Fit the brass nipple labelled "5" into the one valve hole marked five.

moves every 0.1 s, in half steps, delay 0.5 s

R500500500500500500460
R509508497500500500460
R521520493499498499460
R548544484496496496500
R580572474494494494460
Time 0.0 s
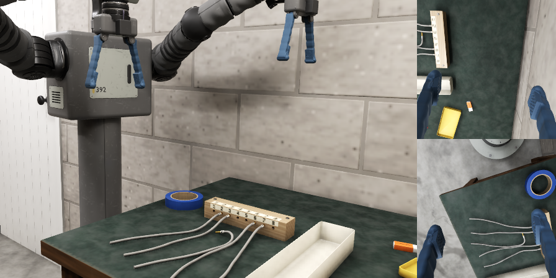C509 R442507489500600500571500570124e372460448 L561486521499600500571500571124e490460541

R606596466492492491460
R624610459492492488460
R631618458490490487460
R634622455490490487460
R637624455490490487460
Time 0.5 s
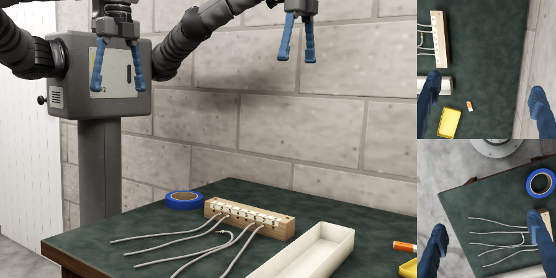C509 R446510488501600499570500571087e376462448 L561486521500600500571500571124e490460541

R637624455490490487474
R637624455489490486500e586580521
R637624455489490486500
R637624455488490484500
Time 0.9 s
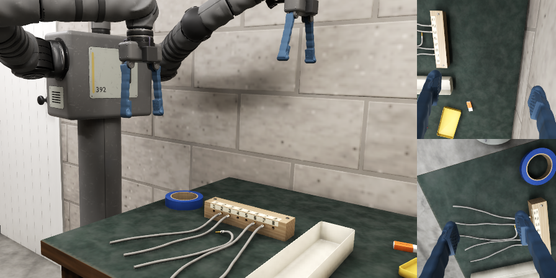C509 R462525482505600496568500574073e385468448 L561486521500600500571500571124e490460541

R634626455488488484500
R621626459488488484500
R603624466490490487500
R573608475492494488500
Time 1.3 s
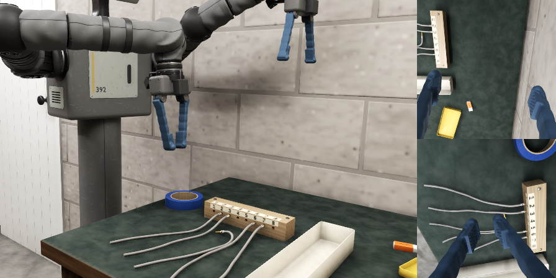C509 R483544475510599492564500577020e399479450 L561486521500600500571500570124e490460541

R544584486
R521556493
R509530497
hold
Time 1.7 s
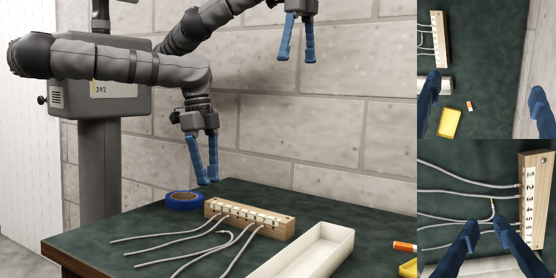C509 R504563469517598488559500581020e412491455 L561486521500600500571500571124e490460541

R501504499
hold
hold
R500516500499498499500e496518501
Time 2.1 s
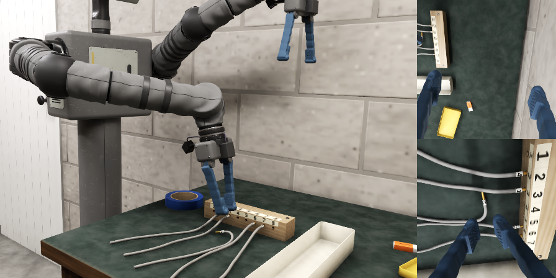C509 R513578465522596485557500582020e418501460 L561486521500600500571500570124e490460541

R499532499
R499550499499498499500
R499558499499498499500
R500552500
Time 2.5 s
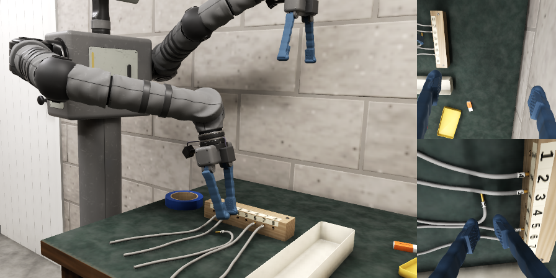C509 R513579465522596485557500582020e418501460 L561486521499600500571500570124e490459541

R500542500
R500524500
hold
hold
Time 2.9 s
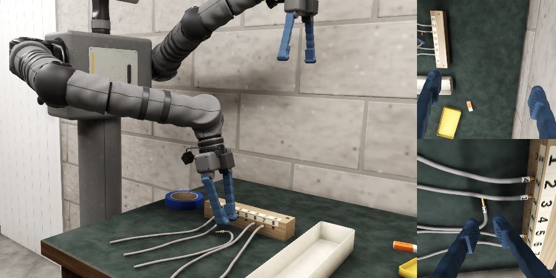C509 R513584465523596484556500583020e417504460 L561486521499600500571500571124e490459541

R500502500
hold
hold
R500502500500500500490
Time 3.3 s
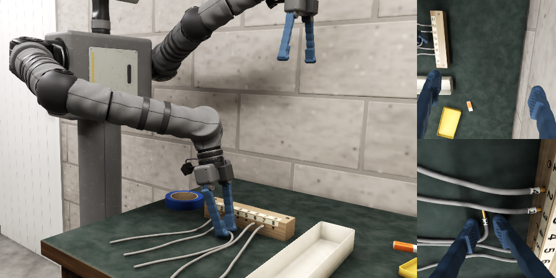C509 R513590465523596484555500583020e418509461 L561486521499600500571500571124e490459541

R500502500500500500490
R500502500500500500490
hold
hold
R501500499499500499490
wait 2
R500500500500500500500
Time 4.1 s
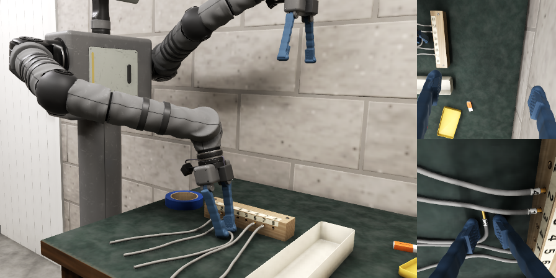C509 R513591465524596484555500583010e418509461 L561486521499600500571500571124e490459541

hold
hold
hold
hold
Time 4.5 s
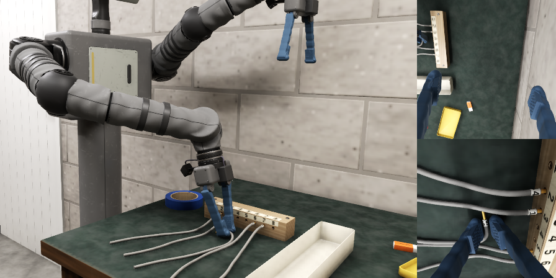C509 R513590465524596484555500583010e417509461 L561486521499600500571500571124e490459542

hold
hold
hold
R501490499501504499500
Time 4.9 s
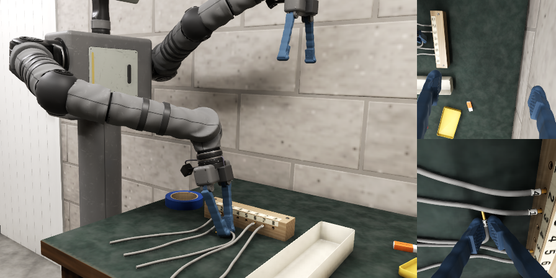C509 R513591465524596484555500583005e417509461 L561486521499600500571500571124e490459541

R503480497503510500500
R507464496506522500500
R510456496507534502500
R511462497510550502500
R510474499513564502500
R510488499513574502500
R508496500516578502500
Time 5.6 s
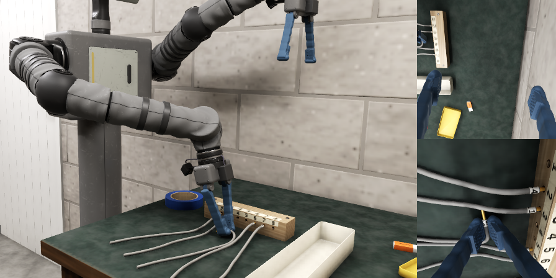C509 R513589465524596484558499582005e418508461 L561486521499600500571500570124e490459541

R507498502516578502500e532512530
R507500502516580502500
R507500504516580502500
R508502503514580500500
